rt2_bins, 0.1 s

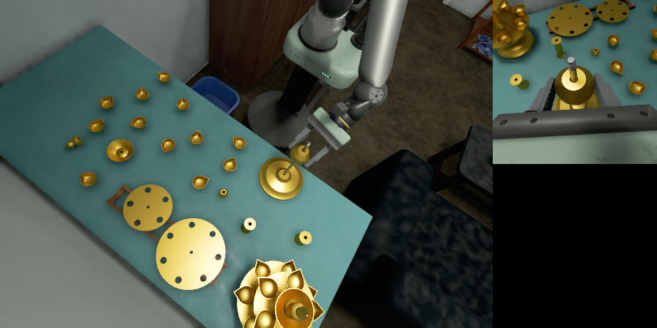R 589 209 203, 74 -20 -64, -26 -97 1, 56. Camera 968 187 808, -39 -12 -91, -58 80 15

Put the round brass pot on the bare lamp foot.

0 128 128 114 128 128 128 149
